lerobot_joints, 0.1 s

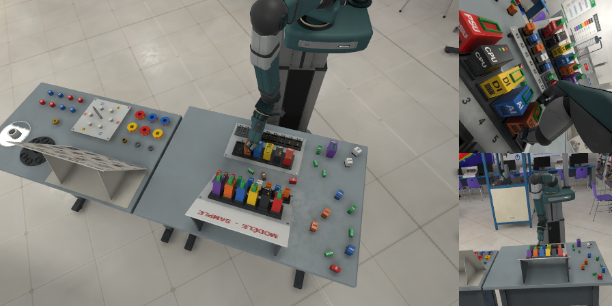R joints 32 70 125 -58 -31, 398 -218 69, -3 -35 -94, 99 -13 1, 32, tips 15 14 124, 17 77 125, 7 45 63. Torso joints 856. Base. Camera 1026 -186 1044, -51 -10 -86, -11 99 -5
{"j1.pos": 32.2, "j2.pos": 70.3, "j3.pos": 125.4, "j4.pos": -58.0, "j5.pos": -31.4, "grip.pos": 34, "thumb_x.pos": 15.2, "thumb_y.pos": 14.0, "thumb_z.pos": 124.0, "index_x.pos": 16.8, "index_y.pos": 77.4, "index_z.pos": 125.3, "middle_x.pos": 6.6, "middle_y.pos": 45.3, "middle_z.pos": 63.1, "t1.pos": 856.5, "forward.pos": 0.0, "left.pos": 0.0, "turn_left.pos": 0.0}

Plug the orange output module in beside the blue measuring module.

{"j1.pos": 31.8, "j2.pos": 70.0, "j3.pos": 125.7, "j4.pos": -57.9, "j5.pos": -31.3, "grip.pos": 37, "thumb_x.pos": 15.2, "thumb_y.pos": 11.0, "thumb_z.pos": 124.0, "index_x.pos": 17.8, "index_y.pos": 80.4, "index_z.pos": 125.3, "middle_x.pos": 6.6, "middle_y.pos": 45.1, "middle_z.pos": 63.4, "t1.pos": 856.6, "forward.pos": 0.0, "left.pos": 0.0, "turn_left.pos": 0.0}
